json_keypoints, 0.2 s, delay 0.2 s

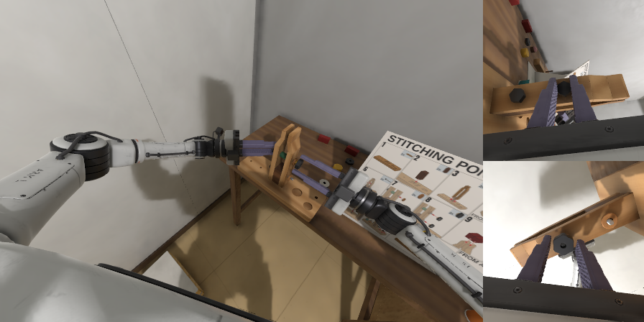R 535 -71 165, 47 88 0, -50 27 -82, 43. L 592 26 164, 27 -96 -1, -1 -1 100, 22. Base. Head 15 47. Camera 147 21 560, 66 18 -73, 26 -97 0
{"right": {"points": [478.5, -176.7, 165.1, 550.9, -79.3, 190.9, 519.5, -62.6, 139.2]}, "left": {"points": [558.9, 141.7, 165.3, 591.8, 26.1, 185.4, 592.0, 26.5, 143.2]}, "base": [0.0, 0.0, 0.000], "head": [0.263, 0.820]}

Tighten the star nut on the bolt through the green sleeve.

{"right": {"points": [478.4, -175.9, 166.0, 545.6, -75.7, 182.4, 524.5, -64.6, 148.0]}, "left": {"points": [559.2, 141.5, 165.2, 592.0, 26.0, 174.3, 592.1, 26.2, 154.2]}, "base": [0.0, -0.1, 0.000], "head": [0.262, 0.820]}
